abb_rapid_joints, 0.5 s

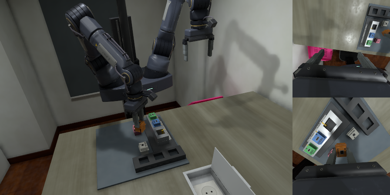R joints -12 48 4 94 -31 48 -8, 493 -90 118, 0 0 -100, 71 -70 0, 31. L joints -15 11 -8 96 -19 76 12, 421 237 340, 0 0 -100, 0 -100 0, 110. Torso joints 521. Base. Camera 1164 -209 586, -86 21 -46, 29 95 -11
T_ROB_R: MoveAbsJ [-11.6,48.0,4.0,93.7,-30.8,47.8,-8.0], vmax, fine, tool0;
T_ROB_R: g_MoveTo 30.8;
T_ROB_L: MoveAbsJ [-15.2,11.0,-8.4,96.4,-18.9,76.0,12.0], vmax, fine, tool0;
T_ROB_L: g_MoveTo 110.0;
Set_torso [520.8];
Set_base [0.0,0.0,0.0];

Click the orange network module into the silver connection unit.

T_ROB_R: MoveAbsJ [-7.6,49.3,13.5,90.5,-37.3,53.8,-41.8], vmax, fine, tool0;
T_ROB_R: g_MoveTo 0.0;
Set_base [0.0,-0.1,0.0];
